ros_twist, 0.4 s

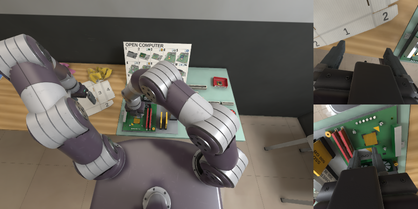R 328 131 91, -1 -2 -100, 10 100 -2, 30. L 369 426 152, 1 0 -100, 0 -100 0, 94. Base. Camera 7 6 807, 48 2 -88, 5 -100 0

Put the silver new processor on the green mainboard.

right_twist: {linear: {x: -0.007, y: 0.026, z: -0.094}, angular: {x: 0.00, y: 0.00, z: 0.15}}
right_gripper: {position: 0.000}
left_twist: {linear: {x: 0.000, y: 0.000, z: 0.000}, angular: {x: 0.00, y: 0.00, z: 0.00}}
left_gripper: {position: 0.094}
cmd_vel: {linear: {x: 0.000, y: 0.000}, angular: {z: 0.000}}
